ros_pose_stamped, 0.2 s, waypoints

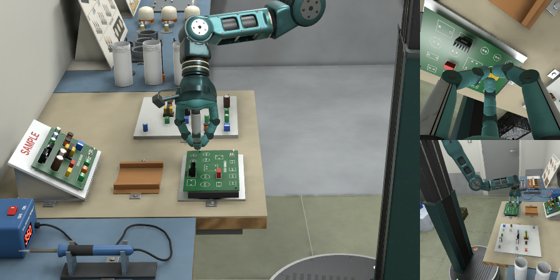R 386 261 66, 0 -1 -100, 14 -99 1, 5, tips 0 -9 152, 11 6 152, -10 6 152. Base. Camera 115 1656 749, 15 -89 -43, -99 -16 -2
pose: {position: {x: 0.3860, y: 0.2614, z: 0.0656}, orientation: {x: 0.997, y: 0.072, z: 0.000, w: 0.003}}
gripper: {position: 0.0054}
thumb: {thumb_x: 0.0000, thumb_y: -0.0091, thumb_z: 0.1515}
index: {index_x: 0.0107, index_y: 0.0062, index_z: 0.1516}
middle: {middle_x: -0.0099, middle_y: 0.0057, middle_z: 0.1517}
base: {forward: 0.0000, left: 0.0000, turn_left: 0.000}

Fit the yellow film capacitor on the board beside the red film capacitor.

pose: {position: {x: 0.3310, y: 0.3476, z: 0.0602}, orientation: {x: 0.997, y: 0.072, z: 0.000, w: -0.002}}
gripper: {position: 0.0000}
thumb: {thumb_x: 0.0000, thumb_y: -0.0012, thumb_z: 0.1474}
index: {index_x: -0.0013, index_y: -0.0008, index_z: 0.1447}
middle: {middle_x: 0.0030, middle_y: -0.0022, middle_z: 0.1439}
base: {forward: 0.0000, left: 0.0000, turn_left: -0.001}
